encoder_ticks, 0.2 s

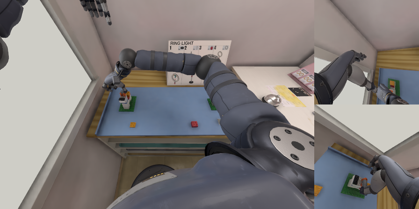R joints 82 27 -82 93 77 -58 10, 562 13 1012, 0 0 -100, 54 84 0, 28, tips 16 17 107, 16 77 107, 6 44 74, -10 40 66, -21 39 60. L joints 116 -8 -76 40 67 -96 54, 649 -45 1311, 0 0 -100, -98 -18 0, 96, tips 15 12 123, 21 -106 124, 4 -106 125, -13 -107 122, -28 -104 102. Torso joints 724. Head -24 53. Camera 118 -29 1426, 55 -24 -80, -40 -92 0
2980,2354,1116,3108,2924,1387,2157,28,16,17,107,16,77,107,6,44,74,-10,40,66,-21,39,60,3364,1960,1183,2503,2809,959,2663,96,15,12,123,21,-106,124,4,-106,125,-13,-107,122,-28,-104,102,724,1780,2653

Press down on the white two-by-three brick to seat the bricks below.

2966,2329,1118,3062,2958,1397,2073,28,16,17,107,16,77,107,6,44,74,-10,40,66,-21,39,60,3364,1960,1183,2503,2809,959,2664,96,15,12,123,21,-106,124,4,-106,125,-13,-107,122,-28,-104,102,724,1780,2653
